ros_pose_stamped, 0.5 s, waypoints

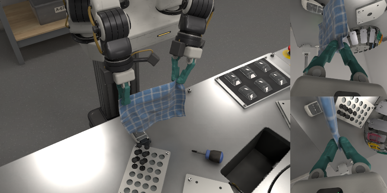R 482 -238 226, 28 -4 -96, 96 -4 28, 2. L 493 -81 232, 35 -44 -83, 93 23 27, 2. Camera 944 -434 788, -58 33 -74, 49 87 0
right_pose: {position: {x: 0.4824, y: -0.2376, z: 0.2258}, orientation: {x: 0.715, y: 0.684, z: 0.086, w: 0.112}}
right_gripper: {position: 0.0017}
left_pose: {position: {x: 0.4932, y: -0.0807, z: 0.2321}, orientation: {x: 0.616, y: 0.731, z: -0.059, w: 0.287}}
left_gripper: {position: 0.0021}

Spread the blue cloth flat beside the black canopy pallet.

right_pose: {position: {x: 0.4953, y: -0.1204, z: 0.2027}, orientation: {x: 0.733, y: 0.666, z: 0.089, w: 0.107}}
right_gripper: {position: 0.0000}
left_pose: {position: {x: 0.5152, y: 0.0362, z: 0.2098}, orientation: {x: 0.634, y: 0.718, z: -0.061, w: 0.280}}
left_gripper: {position: 0.0046}
